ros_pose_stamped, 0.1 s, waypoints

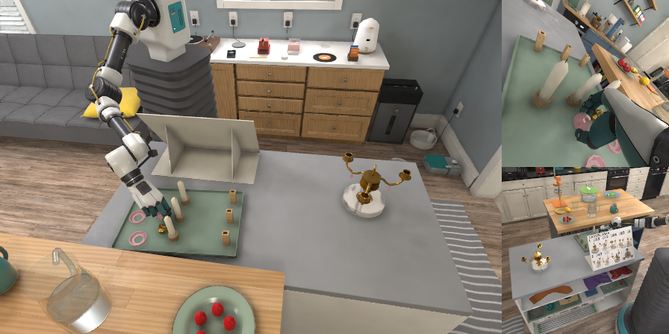R 426 -650 32, 13 -3 -99, 97 -22 14, 30, tips 15 25 124, 24 69 126, 6 71 125, -10 41 58, -21 40 53. Base. Camera 1002 -1028 798, -37 64 -68, 88 48 -3
pose: {position: {x: 0.4262, y: -0.6498, z: 0.0322}, orientation: {x: 0.780, y: 0.622, z: 0.044, w: 0.053}}
gripper: {position: 0.0302}
thumb: {thumb_x: 0.0150, thumb_y: 0.0247, thumb_z: 0.1244}
index: {index_x: 0.0243, index_y: 0.0689, index_z: 0.1255}
middle: {middle_x: 0.0063, middle_y: 0.0709, middle_z: 0.1250}
ring: {ring_x: -0.0098, ring_y: 0.0409, ring_z: 0.0578}
little: {little_x: -0.0214, little_y: 0.0402, little_z: 0.0527}
base: {forward: 0.0000, left: 0.0000, turn_left: 0.000}

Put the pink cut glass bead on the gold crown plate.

pose: {position: {x: 0.4263, y: -0.6506, z: 0.0789}, orientation: {x: 0.780, y: 0.622, z: 0.043, w: 0.053}}
gripper: {position: 0.0163}
thumb: {thumb_x: 0.0171, thumb_y: 0.0456, thumb_z: 0.1186}
index: {index_x: 0.0226, index_y: 0.0583, index_z: 0.1233}
middle: {middle_x: 0.0055, middle_y: 0.0624, middle_z: 0.1229}
ring: {ring_x: -0.0099, ring_y: 0.0411, ring_z: 0.0575}
little: {little_x: -0.0214, little_y: 0.0412, little_z: 0.0514}
base: {forward: 0.0000, left: 0.0001, turn_left: -0.001}
